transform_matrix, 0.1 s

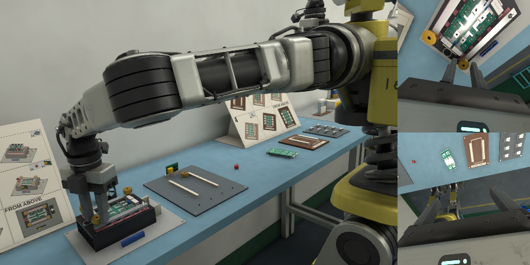R 298 -286 362, 0 0 -100, 0 -100 0, 110. L 369 516 79, -1 0 -100, -88 -48 1, 31. Base. Camera -232 709 428, 73 -62 -28, -66 -75 -7
right matrix: 1.000 0.000 0.000 0.298 0.000 -1.000 0.000 -0.286 0.000 0.000 -1.000 0.362; gripper: 0.110
left matrix: 0.477 -0.879 -0.008 0.369 -0.879 -0.477 0.000 0.516 -0.004 0.007 -1.000 0.079; gripper: 0.031
base: 0.000 0.000 0.000

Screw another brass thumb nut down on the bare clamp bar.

left matrix: 0.848 -0.530 -0.002 0.370 -0.530 -0.848 0.003 0.515 -0.003 -0.001 -1.000 0.080
